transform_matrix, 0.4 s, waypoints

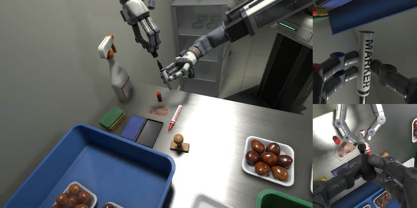R 664 73 245, -12 43 -89, -45 78 44, 6, tips 0 -11 144, 12 13 146, -12 12 146. L 635 112 126, 87 50 0, -46 81 37, 12, tips 0 14 143, 12 -14 145, -12 -14 145. Camera 765 595 545, -9 -67 -74, -93 32 -18
right matrix: -0.884 -0.451 -0.121 0.664 -0.456 0.778 0.432 0.073 -0.101 0.437 -0.894 0.245; gripper: 0.006; thumb: 0.000 -0.011 0.144; index: 0.012 0.013 0.146; middle: -0.012 0.012 0.146
left matrix: -0.185 -0.459 0.869 0.635 0.324 0.806 0.495 0.112 -0.928 0.373 0.000 0.126; gripper: 0.012; thumb: 0.000 0.014 0.143; index: 0.012 -0.014 0.145; middle: -0.012 -0.014 0.145

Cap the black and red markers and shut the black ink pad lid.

right matrix: -0.882 -0.444 -0.158 0.666 -0.466 0.775 0.426 0.072 -0.067 0.449 -0.891 0.235; gripper: 0.000; thumb: 0.000 0.010 0.134; index: 0.012 -0.005 0.138; middle: -0.012 -0.004 0.139
left matrix: -0.185 -0.460 0.869 0.636 0.324 0.806 0.495 0.112 -0.928 0.373 0.000 0.126; gripper: 0.000; thumb: 0.000 -0.003 0.135; index: 0.012 0.001 0.139; middle: -0.012 0.001 0.139
